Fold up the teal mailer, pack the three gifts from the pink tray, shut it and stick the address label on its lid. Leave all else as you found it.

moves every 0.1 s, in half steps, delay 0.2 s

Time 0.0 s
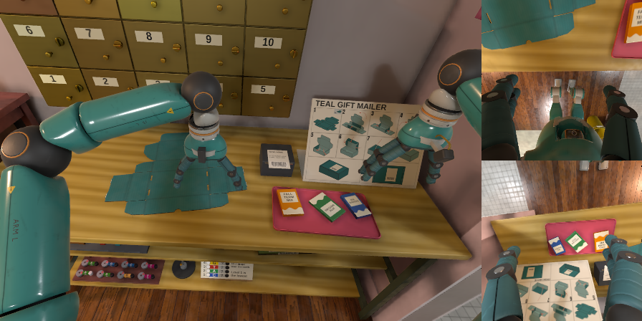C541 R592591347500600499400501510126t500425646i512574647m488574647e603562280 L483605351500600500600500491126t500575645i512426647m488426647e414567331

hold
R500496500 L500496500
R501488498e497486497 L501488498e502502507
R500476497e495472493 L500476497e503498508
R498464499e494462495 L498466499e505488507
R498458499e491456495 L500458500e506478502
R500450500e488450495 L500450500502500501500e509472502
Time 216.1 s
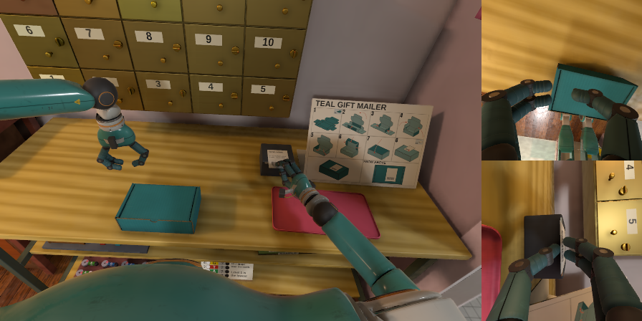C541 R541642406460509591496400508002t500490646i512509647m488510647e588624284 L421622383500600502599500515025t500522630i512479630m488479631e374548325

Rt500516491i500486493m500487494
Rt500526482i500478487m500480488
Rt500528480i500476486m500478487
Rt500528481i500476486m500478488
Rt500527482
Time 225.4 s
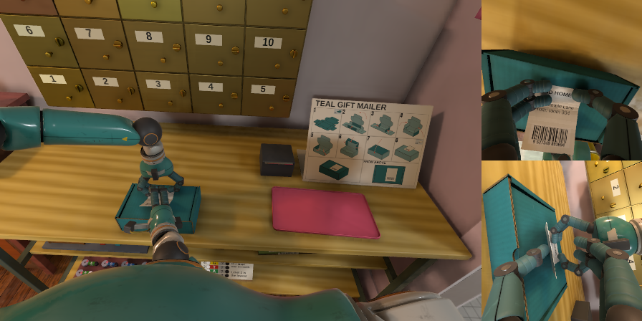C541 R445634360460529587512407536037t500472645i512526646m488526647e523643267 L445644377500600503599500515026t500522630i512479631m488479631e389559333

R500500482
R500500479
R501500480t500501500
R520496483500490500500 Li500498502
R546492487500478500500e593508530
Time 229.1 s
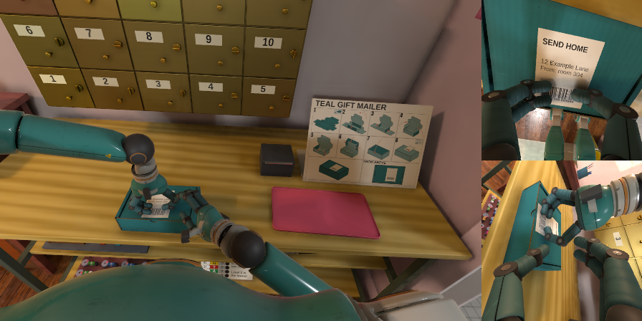C541 R466630352430529566498407538037t500473645i512526646m488526647e569636280 L444644360500600503599500515026t500522629i512479630m488479630e382556330

Rt500477500i500523500m500523500 L498464499t500520512i500479515m500480515
Rt500478500i500522500m500522500 L490454499t500525515i500478514m500478514
L465448504t500519511i500487508m500487508
L441446507t500511505i500490503m500489503
L428446510m500494501
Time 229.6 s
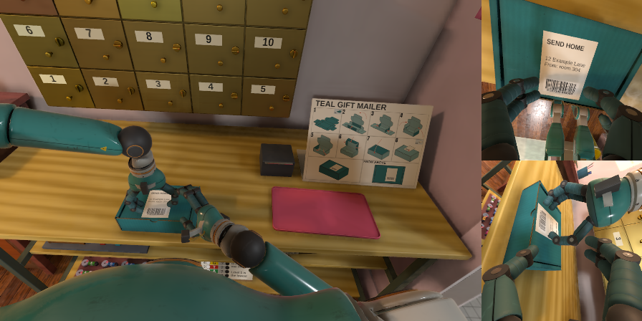C541 R466630352430529566498407538078t500451645i512547647m488547647e569636280 L443637360500600503599500515070t500544641i512456644m488456644e380552329

L423450510
Ri500501500 L421450512e454468455
L426450513
L440458512
L458472506
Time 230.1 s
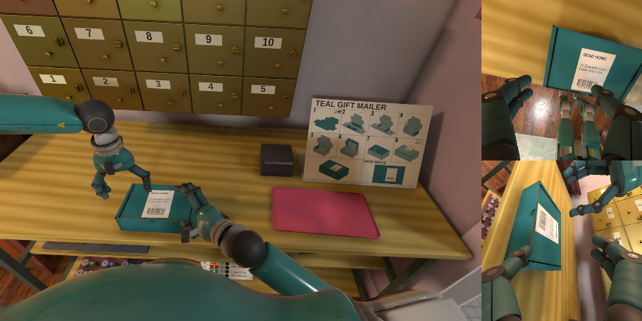C541 R466630352430529566498408538092t500445645i512554647m488554646e569636280 L424623363500600503599500514091t500555646i512446647m488446647e366544318

L478486505
L493496502500500500500
hold
hold
R511490502t500492500i500508500m500508500
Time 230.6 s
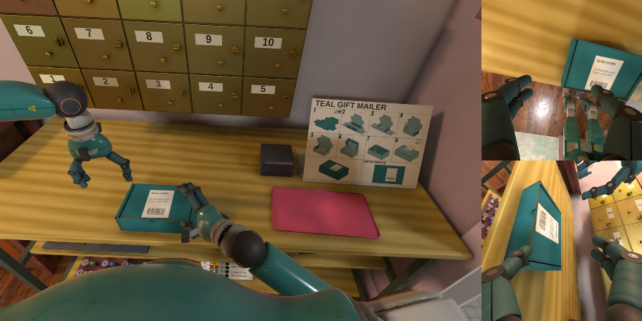C541 R466630352430529566498408538092t500445645i512554647m488554646e569636280 L414616364500600503599500514091t500555646i512446647m488446647e362541312

R525480505t500486500i500514500m500515500
R539472510m500513500
R549466510
R555460513t500497500
R555460513t500499500
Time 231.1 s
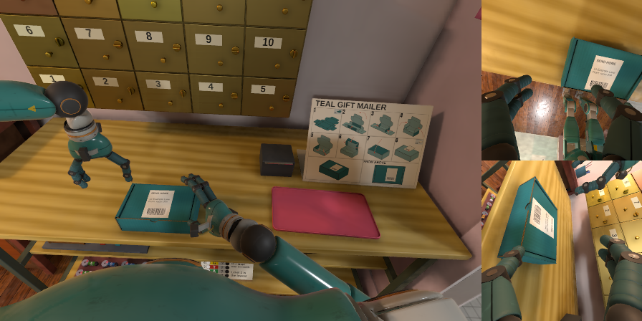C541 R472625353430529566498408538118t500432645i512567647m488567647e574633281 L414616364500600503599500514091t500555646i512446647m488446647e362541312

R555460513
R551462512
R542468510
R530478508
R516488503
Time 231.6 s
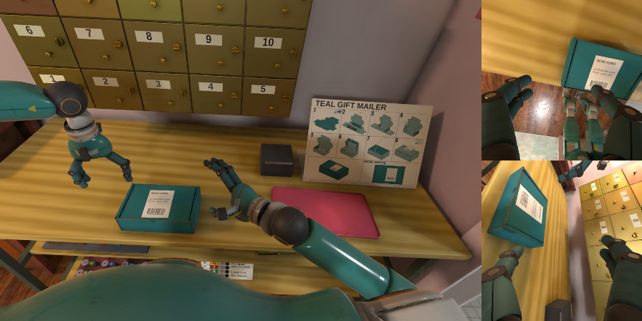C541 R487614356430529566498408538121t500430645i512568647m488568647e589622285 L414616364500600503599500514091t500555646i512446647m488446647e362541312

hold
hold
hold
hold
hold
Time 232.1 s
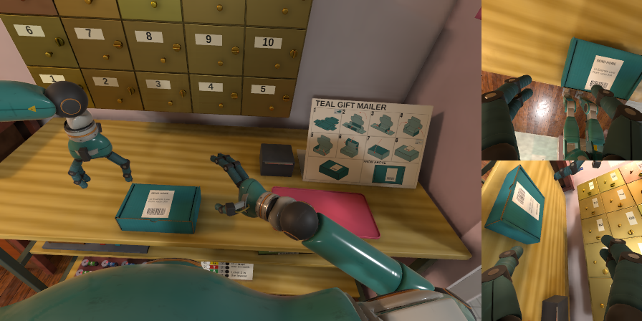C541 R490612357430529566498408538121t500430645i512568647m488568647e593618285 L414616364500600503599500514091t500555646i512446647m488446647e362541312

hold
hold
hold
hold
hold
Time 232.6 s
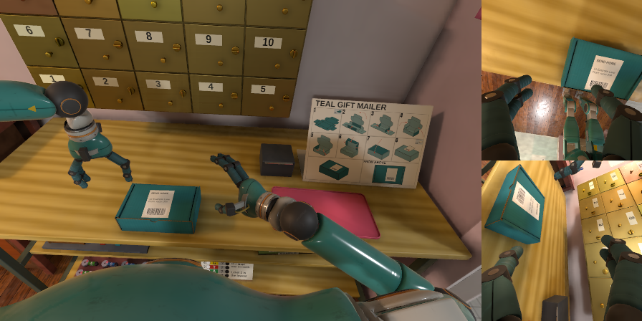C541 R490612357430529566498408538121t500430645i512568647m488568647e593618285 L414616364500600503599500514091t500555646i512446647m488446647e362541312

done
